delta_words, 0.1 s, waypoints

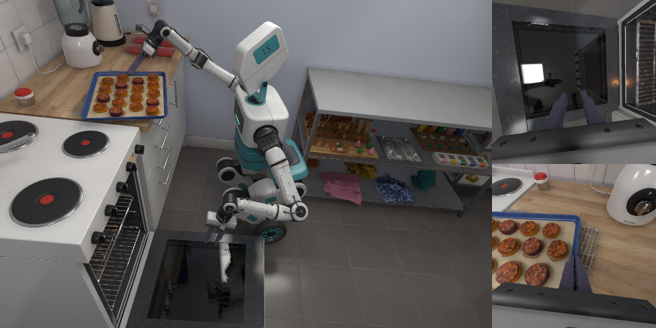R -490 718 1402, -61 76 -24, -21 14 97, 3. L -35 1211 800, -25 96 -9, -97 -26 -4, 36. Base. Camera 1669, 7 67 74, 99 -10 0

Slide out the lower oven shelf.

R up 1 near 1 tipaway 0 close 3 L left 37 down 13 away 2 tipnear 1 tipleft 6 B500500500
